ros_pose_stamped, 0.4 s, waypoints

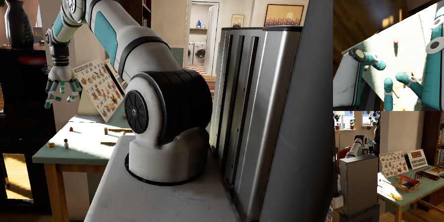R 474 -567 155, 0 1 -100, -99 -16 0, 28, tips 0 -22 133, 110 -36 132, 13 18 133, -13 17 133, -112 -37 129. Base. Camera 73 359 455, -3 -94 -34, -100 2 4
pose: {position: {x: 0.4738, y: -0.5665, z: 0.1547}, orientation: {x: -0.762, y: 0.648, z: 0.003, w: 0.001}}
gripper: {position: 0.0279}
thumb: {thumb_x: 0.0000, thumb_y: -0.0219, thumb_z: 0.1328}
index: {index_x: 0.1098, index_y: -0.0359, index_z: 0.1319}
middle: {middle_x: 0.0131, middle_y: 0.0179, middle_z: 0.1327}
ring: {ring_x: -0.0131, ring_y: 0.0175, ring_z: 0.1325}
little: {little_x: -0.1124, little_y: -0.0366, little_z: 0.1293}
base: {forward: 0.0000, left: 0.0000, turn_left: 0.000}

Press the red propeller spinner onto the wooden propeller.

pose: {position: {x: 0.4744, y: -0.5979, z: 0.0540}, orientation: {x: -0.817, y: 0.576, z: 0.001, w: -0.002}}
gripper: {position: 0.0282}
thumb: {thumb_x: 0.0000, thumb_y: -0.0225, thumb_z: 0.1327}
index: {index_x: 0.1134, index_y: -0.0370, index_z: 0.1283}
middle: {middle_x: 0.0132, middle_y: 0.0179, middle_z: 0.1327}
little: {little_x: -0.1120, little_y: -0.0365, little_z: 0.1298}
